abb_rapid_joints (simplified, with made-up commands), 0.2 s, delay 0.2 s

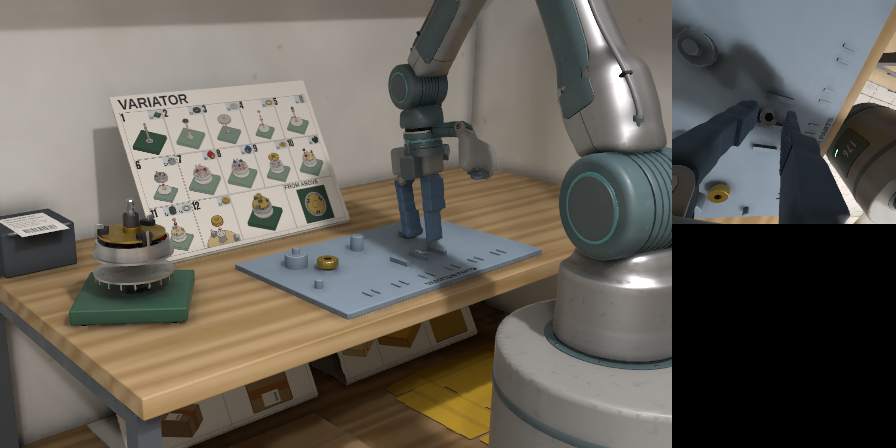R joints 16 26 115 -4 49 -103, 451 -136 51, -17 0 -98, -98 2 17, 33. Torso joints 107. Base. Camera -422 889 460, 71 -65 -28, -68 -74 1
MoveAbsJ [16.4,25.9,114.7,-3.5,48.9,-103.0], v10, fine, tool0;
g_MoveTo 32.8;
Set_torso [106.7];
Set_base [0.0,0.0,0.0];

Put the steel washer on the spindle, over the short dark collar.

MoveAbsJ [16.4,26.3,114.6,-3.5,48.6,-103.3], v10, fine, tool0;
Set_base [0.1,-0.2,0.0];
